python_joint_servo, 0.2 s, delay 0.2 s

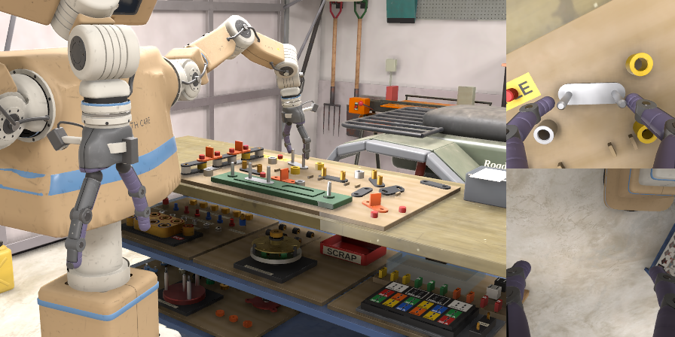R joints -14 142 26 124 -58 40 65, 309 -354 188, 0 0 -100, 0 100 0, 126, tips 0 -74 146, 0 74 147. L joints 6 112 -58 59 -39 40 -147, 139 810 58, 10 14 -98, 79 -61 0, 78, tips 0 46 146, 0 -48 147. Torso joints 467. Base. Camera 787 -984 469, -39 89 -24, 91 41 1
right.servo_j([-0.244, 2.471, 0.447, 2.158, -1.016, 0.690, 1.131])
right.gripper.move(0.126)
right.move_thumb(0.000, -0.074, 0.146)
right.move_index(0.000, 0.074, 0.147)
left.servo_j([0.108, 1.959, -1.016, 1.033, -0.685, 0.696, -2.568])
left.gripper.move(0.078)
left.move_thumb(0.000, 0.046, 0.146)
left.move_index(0.000, -0.048, 0.147)
torso.move(0.467)
base.move(0.000, 0.000, 0.000)

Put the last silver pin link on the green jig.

left.servo_j([0.107, 1.950, -1.020, 1.030, -0.675, 0.692, -2.573])
left.gripper.move(0.070)
left.move_thumb(0.000, 0.044, 0.146)
left.move_index(0.000, -0.042, 0.147)
